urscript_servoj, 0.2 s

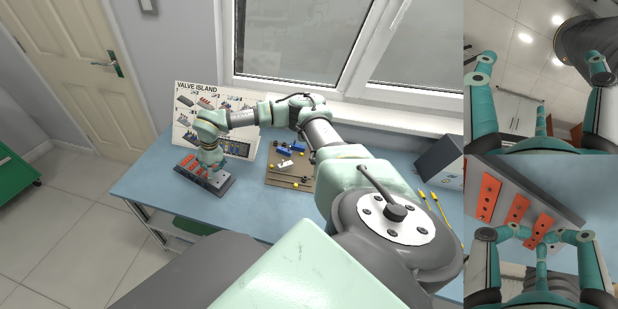R joints 77 48 -92 102 -131 95 5, 491 -263 828, 3 0 -100, -93 -36 -3, 19, tips 0 -24 134, 9 9 131, -13 9 131. L joints -12 121 28 132 -88 96 -69, 310 330 1097, 0 0 -100, 0 -100 0, 142, tips 0 82 147, 71 -41 147, -71 -41 147. Torso joints 356. Base. Head -38 46. Camera 89 -49 1391, 55 -43 -72, -61 -79 0
servoj([1.3369, 0.8444, -1.5987, 1.7748, -2.2875, 1.6562, 0.0810]) # right
rq_move(221) # right
set_thumb([0.000, -0.024, 0.134]) # right
set_index([0.009, 0.009, 0.131]) # right
set_middle([-0.013, 0.009, 0.131]) # right
servoj([-0.2098, 2.1033, 0.4892, 2.2985, -1.5309, 1.6729, -1.2087]) # left
rq_move(0) # left
set_thumb([0.000, 0.082, 0.147]) # left
set_index([0.071, -0.041, 0.147]) # left
set_middle([-0.071, -0.041, 0.147]) # left
set_torso([0.356])
set_base([0.000, 0.000, 0.0000])
set_head([-0.6589, 0.7982])

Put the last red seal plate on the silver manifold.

servoj([1.3054, 0.8784, -1.5740, 1.8360, -2.3427, 1.6093, 0.1759]) # right
rq_move(248) # right
set_thumb([0.000, -0.019, 0.131]) # right
set_index([0.008, 0.005, 0.130]) # right
set_middle([-0.013, 0.007, 0.130]) # right
set_base([0.000, 0.000, 0.0001])
